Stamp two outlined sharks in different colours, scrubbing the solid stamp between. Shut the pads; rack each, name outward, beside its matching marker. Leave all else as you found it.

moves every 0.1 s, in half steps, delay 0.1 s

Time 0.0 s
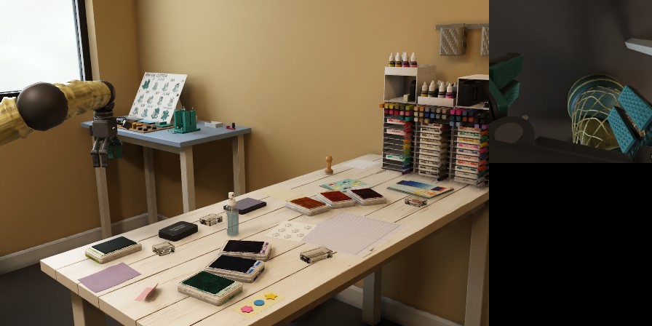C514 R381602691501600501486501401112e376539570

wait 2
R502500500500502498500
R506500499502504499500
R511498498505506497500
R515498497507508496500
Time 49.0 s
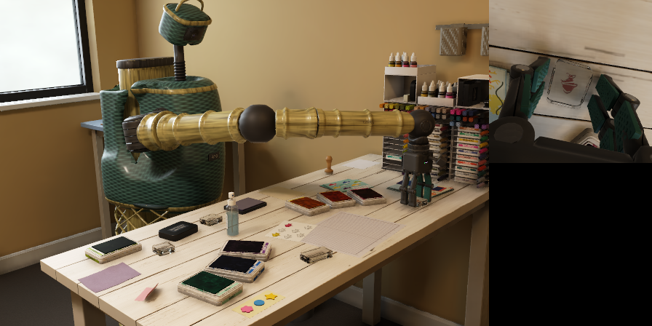C514 R626627646500600500420500440062e506565637

R500470500
R492446500500500500530e491476496
R454452501e460470461
R416480500e425476426
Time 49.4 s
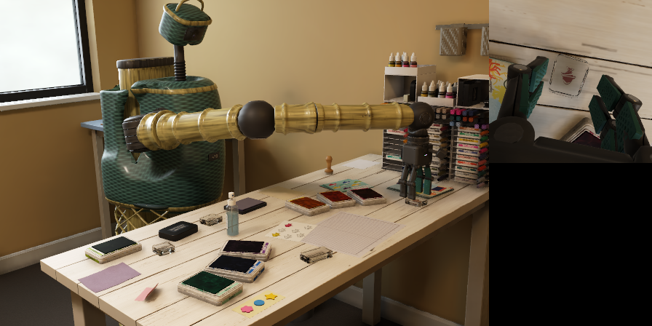C514 R624620646500600500420500440074e505563637

R396494497502502500500
R393494499
R393496501501502502500e409482433
R391496500501502502500e412486439
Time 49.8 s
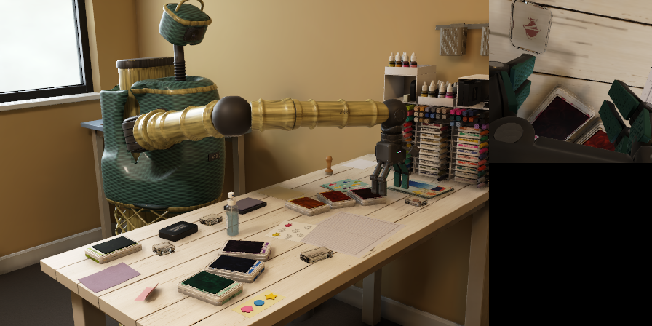C514 R600618646501600499419500441092e483556618

R391496500e411492443
R393496501501502502500e411492450
R393496501e410494453
R395496499501502502500
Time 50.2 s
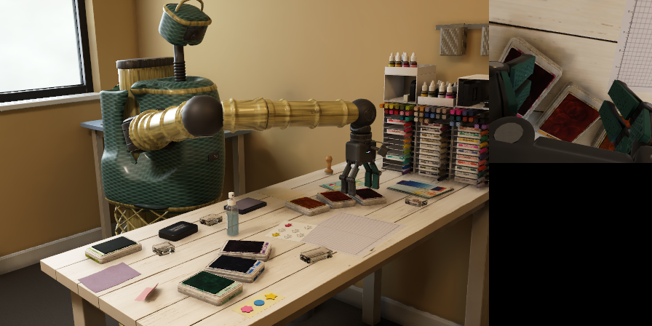C514 R577618645501600499418500442092e463554606

R395496499
R393498501501502502500e410498466
R395496501e411500470
R402496499501502502500e415500475
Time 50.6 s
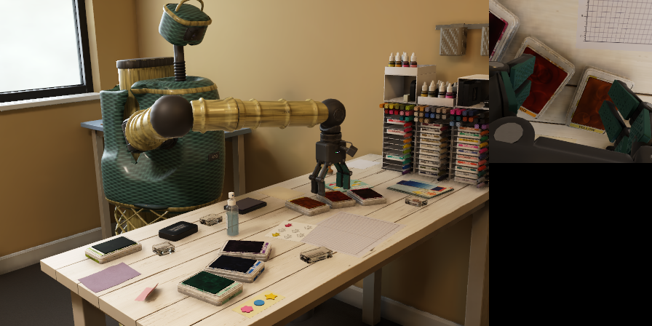C514 R555617645501600499418500443092e443552599

R422498499e432502481
R446500501
R473500502
hold
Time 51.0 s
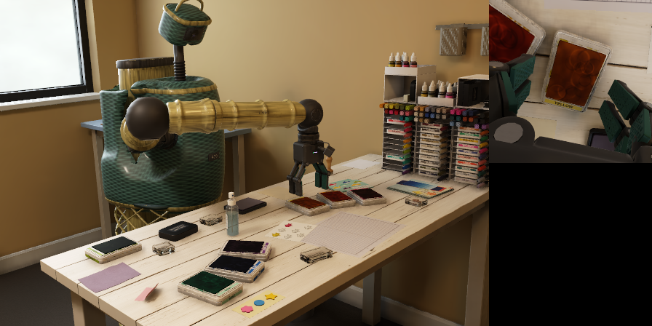C514 R543617645501600500417500444092e433552596

hold
hold
R499516498502502500500
R497532497
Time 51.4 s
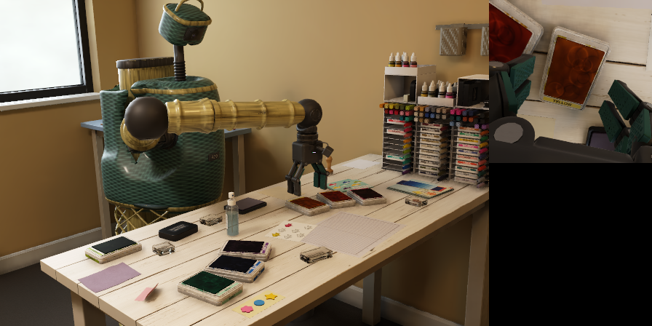C514 R542617645500600500417500444092e433552596

R496538499e499520496
R498534501e503520497
R500528502e503516497
R500524500
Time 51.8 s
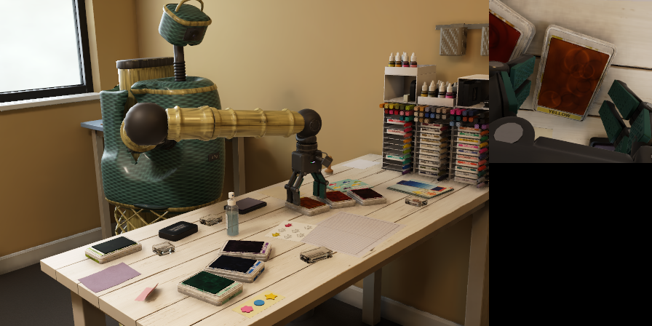C514 R542625644500600501417500444092e432556595

R500518500
R500510502
hold
hold
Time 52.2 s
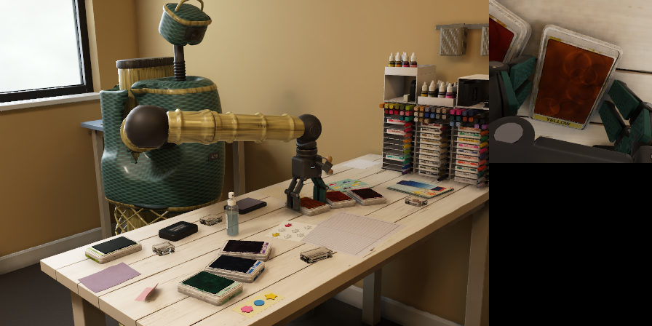C514 R542628644500600501417500444092e433557595

R500500500500500500485
hold
hold
hold
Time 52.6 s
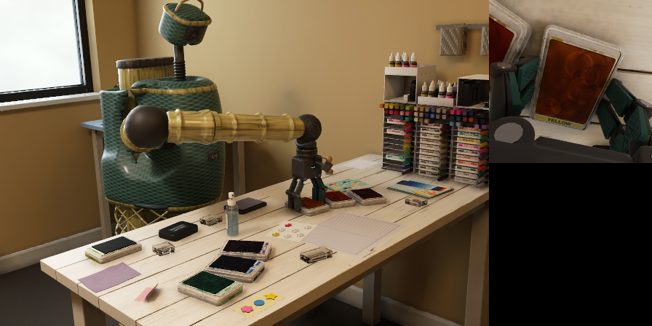C514 R542628644500600501417500444084e433557595

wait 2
R509472498500500500490
R522448493e513482507
R556456483500494500500e540490512
R588484470500486500500e568502517
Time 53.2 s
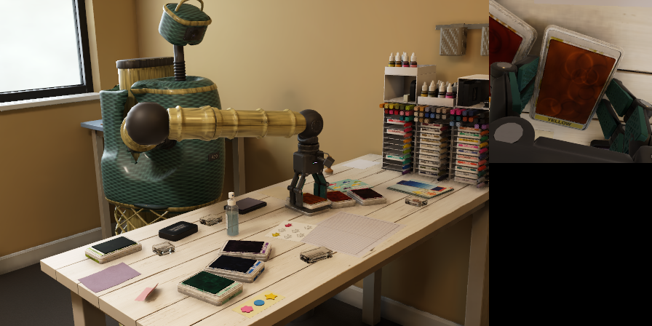C514 R544622644500600501417501444083e434555595

R606500462500484500500e583504522
R608500463498486500500e586504527
R607500464499486498500e586510529
R608500463499486498500e585508533
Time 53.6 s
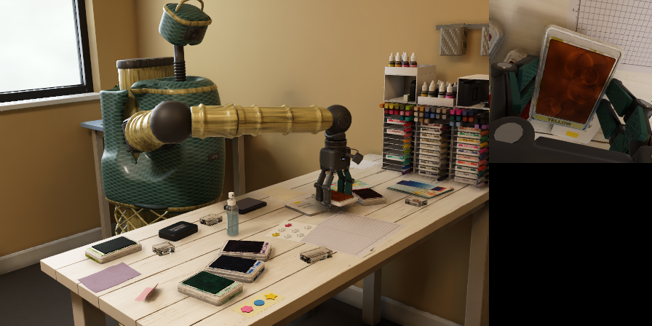C514 R567620636499600502424500435083e455557602

R608500461499486498500e586510537
R608500463497486497500e589514542
R607500464497486497500e590516547
R603502465497486497500e589518550
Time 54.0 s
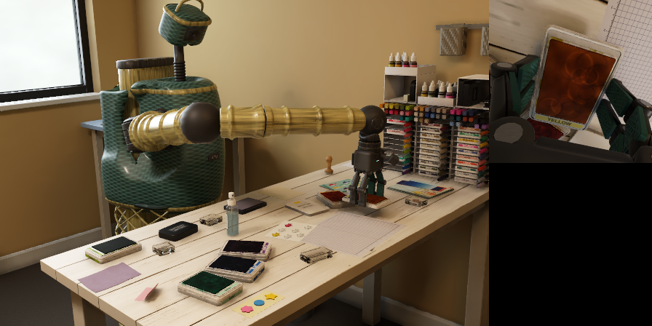C514 R587620629499600502430500428083e469559608

R583516471499488498500
R561530480499492498500
R534540488
R511542497
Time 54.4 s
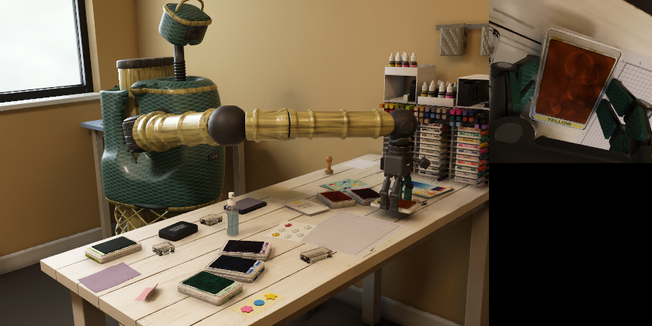C514 R605624623499600502437501423083e486563618

R500530500
R498516500
hold
hold
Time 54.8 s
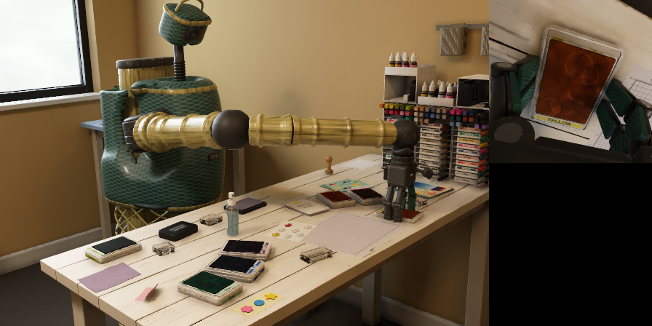C514 R607630622500600501437500422083e487566619

R500502500500500500510
R500502500500500500509e500510498
hold
hold
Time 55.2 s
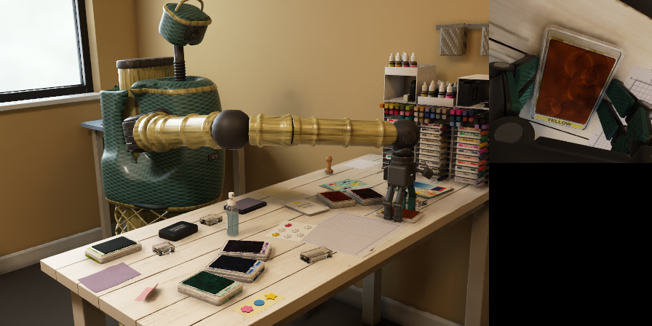C514 R607630622499600501437500422093e487567619

R500482500
R500456502
R484444508500502500500
R453452517500506500500e455470473
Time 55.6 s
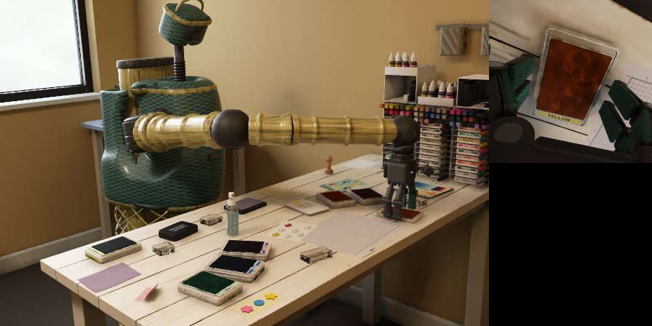C514 R607627622499600501437500422092e486564619

R424470525500510500500e428476456
R408488531500512500500e417480451
R405496536502512500500e417486453
R402498538501512502500e418490457
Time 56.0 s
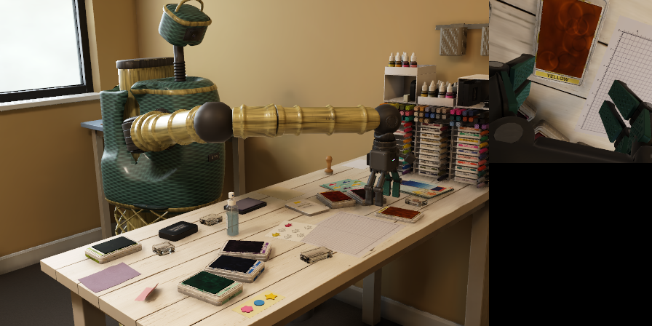C514 R590620628500600500431500427092e469558608

R401498535501514502500e417490461
R401498535501514502500e421486468
R400500537501512502500e423490471
R402500538501512502500e424494473
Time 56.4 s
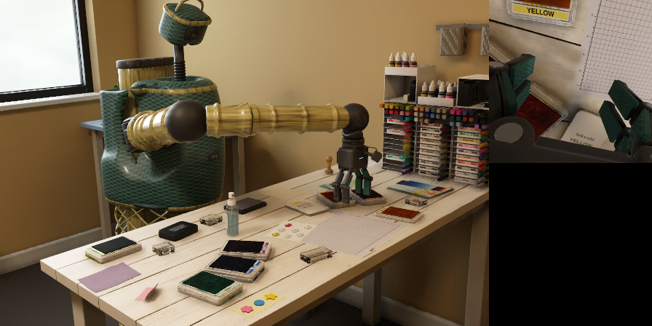C514 R572619634501600500425500434092e456556602

R403500536503514503500e425492478
R405500534503514503500e427496480
R417498529501510502500e436496484
R439498522501508502500e453498489
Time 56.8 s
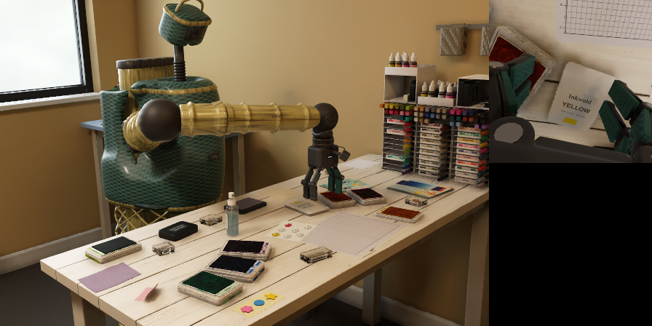C514 R551619641500600500419501441092e439554597

R464502514e473500493
R484502506e490502498
hold
hold
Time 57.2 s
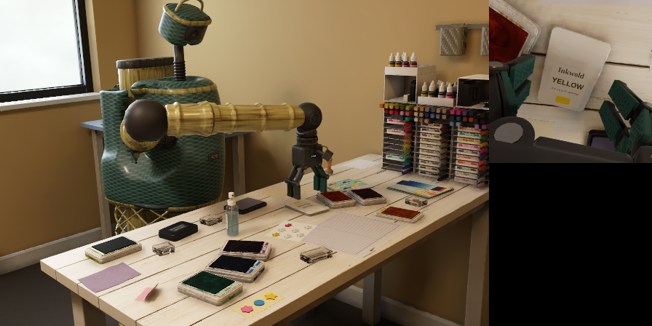C514 R542619644500600501417500444092e432554595

R501500502
hold
hold
hold
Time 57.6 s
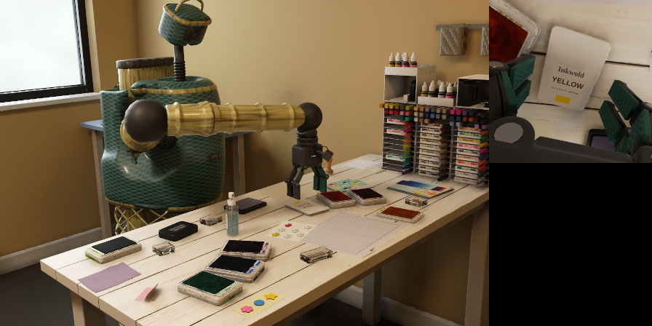C514 R542619645500600501417500444092e432554595

hold
R502516500499500498500
R500530500
R500536500
R500532502e503518497
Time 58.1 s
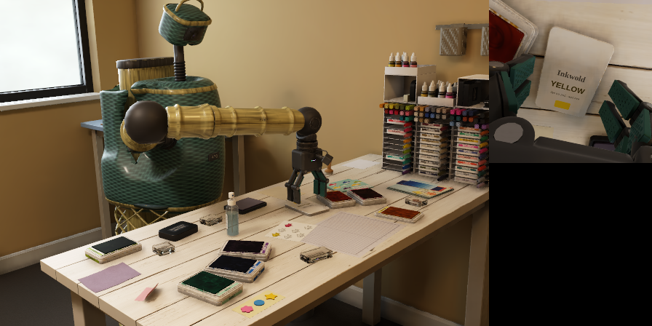C514 R542623644500600500417501444092e432555595

R500528502
R500524500
R500516502
R500510502
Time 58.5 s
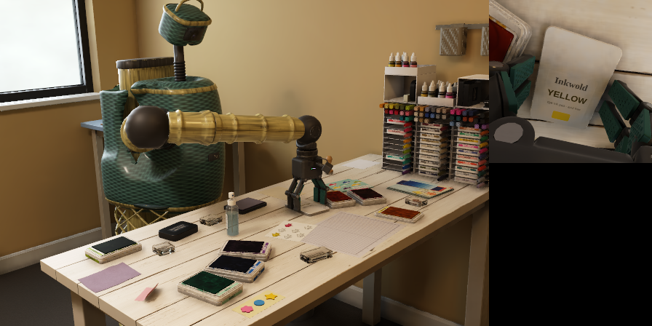C514 R542629644501600500417501444092e433558595

hold
hold
R500498500500500500480
hold
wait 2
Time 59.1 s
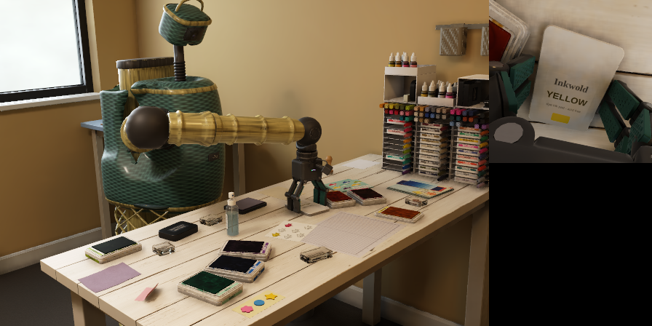C514 R542630644501600500417501444092e433558595

hold
hold
hold
hold
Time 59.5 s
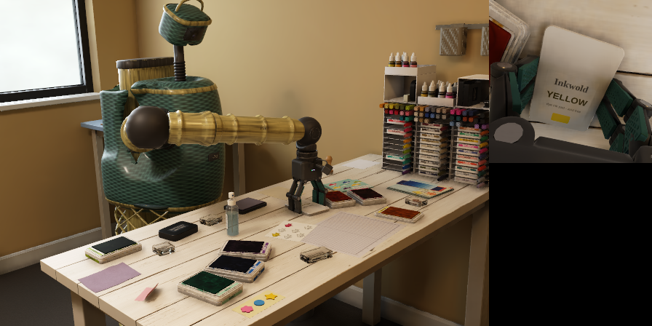C514 R542630644500600500417501444083e433558595

hold
R502472500
R511450497e505482505
R545456486500494500500e533488510
R578482474500488500500e562500515
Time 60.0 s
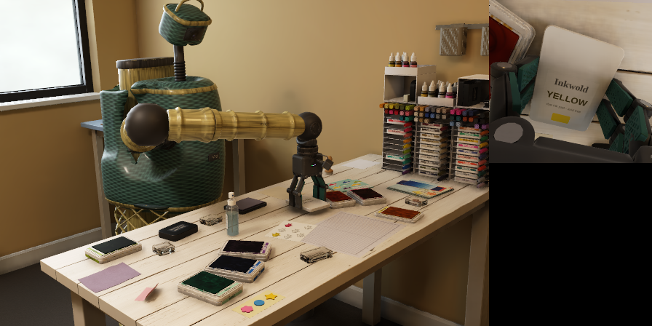C514 R543624644501600501417501444083e433556595

R599496466500486500500e575500520
R599498466498488500500e577504523
R599498466499488498500e578508525
R601502465499488498500e578510527
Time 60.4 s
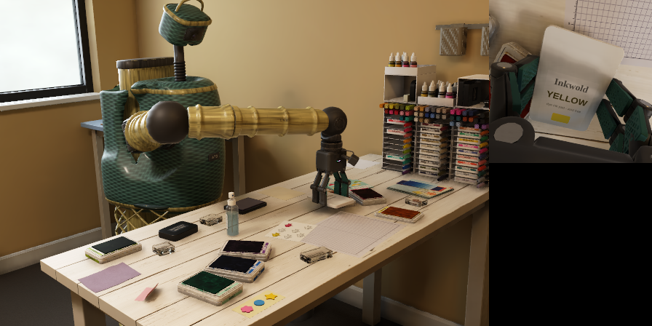C514 R564622637499600501423500436083e452557601

R599502465499488498500e579508532
R599500466497486497500e580514534
R599500466497486497500e581514538
R599500465499488498500e584510545
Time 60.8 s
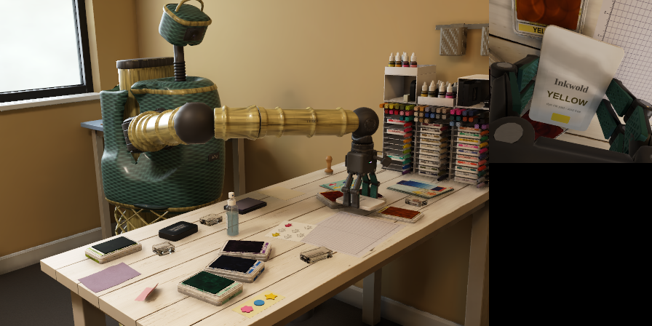C514 R585622630500600501430501429083e470559608

R595502466499488498500e583516547
R585504471499488498500e577516548
R558514481497492497500e554514534
R531524489e529516517
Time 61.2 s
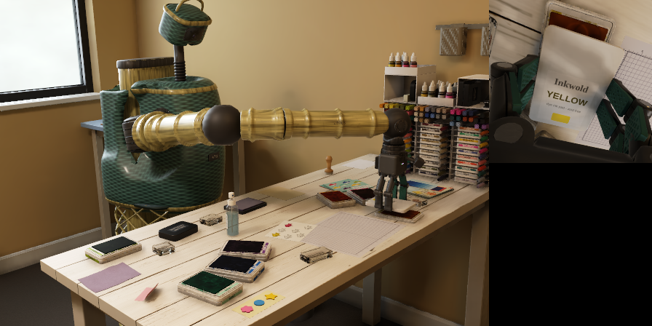C514 R604623623499600502436501423083e485563618

R512518495e509510504
Re502508499
R500498500500500500500
hold
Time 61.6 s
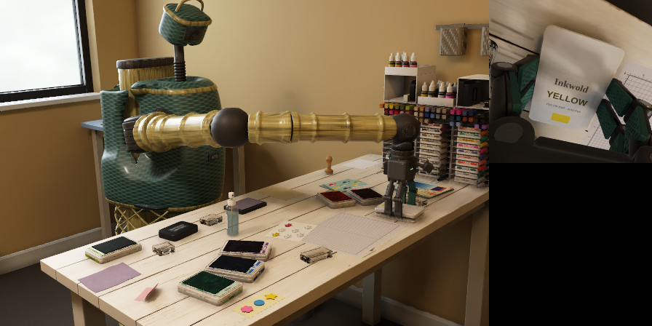C514 R607626622500600501437501423083e486564619

hold
hold
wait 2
R498498500
hold
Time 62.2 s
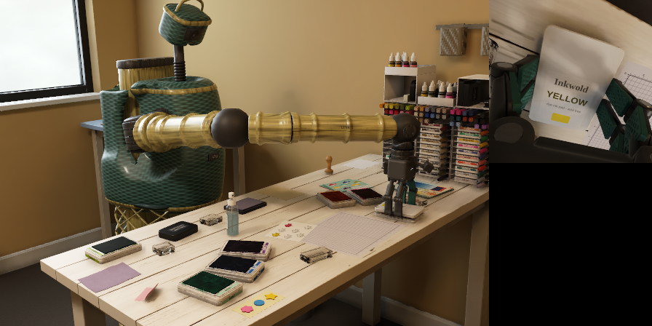C514 R607626622500600501437501423083e486565619

hold
hold
R502506500
R501510502
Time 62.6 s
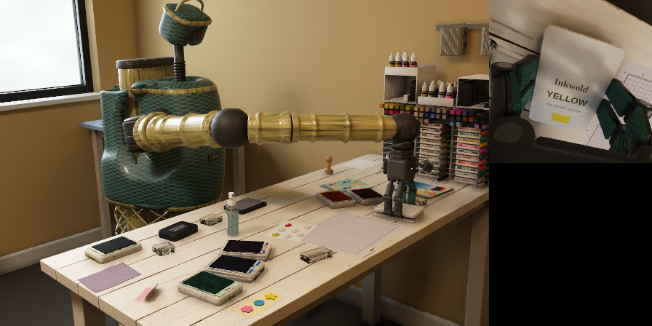C514 R607626622500600501437501423083e486565619

R501510502
R500508500
R500508500
R500508500
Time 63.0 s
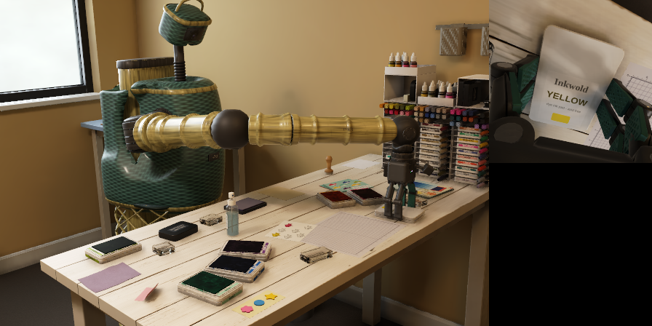C514 R607628622500600501437501423083e487565619

R500514502
R500520502
hold
R500518500
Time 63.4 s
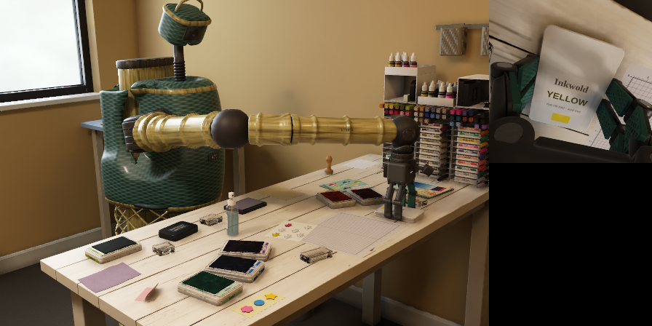C514 R607628622500600501437501423083e487565619

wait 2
R500510500500498500511
R500502500
R497500503495500495500
R492492506489500487500
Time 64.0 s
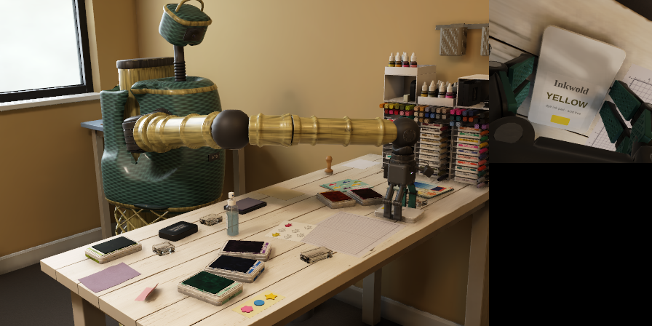C514 R607629622500600500437500422095e487566619

R488490507484500480500e456482471
R487494509481500477500e450480469
R487496511479500474500e453478472
R489494512479500474500e453482474
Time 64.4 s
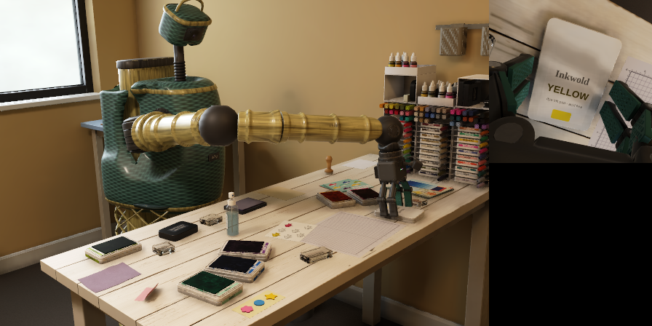C514 R604628624515598488437500422095e478562613

R487492511479500474500
R487496511479500474500
R487494511481500477500
R489494510482500479500e470492487
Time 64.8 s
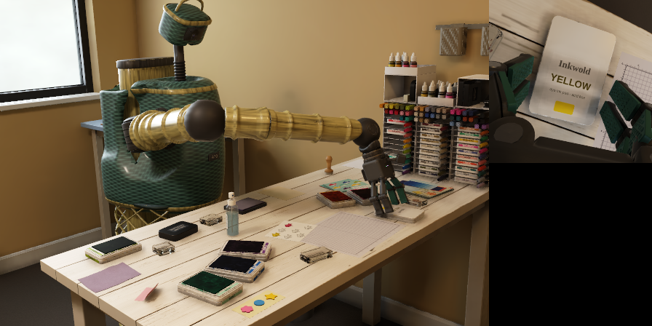C514 R602626626535589471437500422095e468556608

R490496508486500482500
R493498504491500487500
hold
hold
